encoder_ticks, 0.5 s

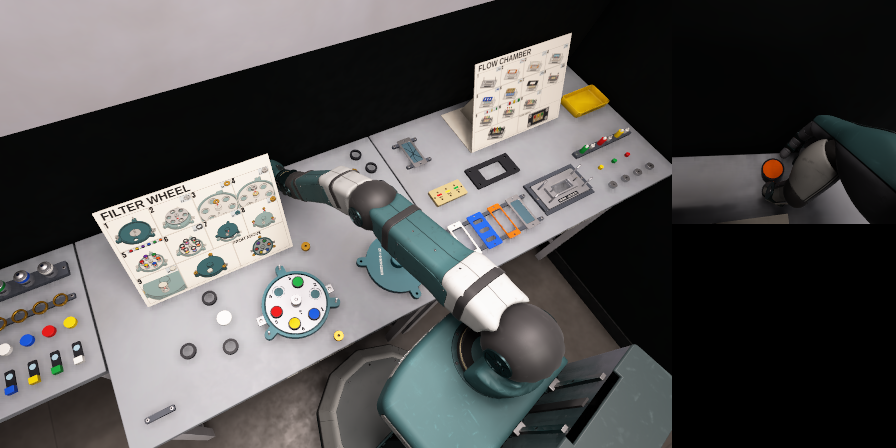R joints 5 96 45 -8 47, 813 -26 866, 35 42 -84, 76 -65 0, 25, tips 15 19 124, 15 75 125, 6 43 75. Torso joints 870. Base. Camera 178 338 1943, 31 -37 -88, -65 -75 9
2101,3135,2562,1952,2588,25,15,19,124,15,75,125,6,43,75,870,0,0,2048

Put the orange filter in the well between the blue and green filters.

2096,3145,2545,1959,2588,13,15,28,124,15,67,125,6,43,75,870,0,0,2048
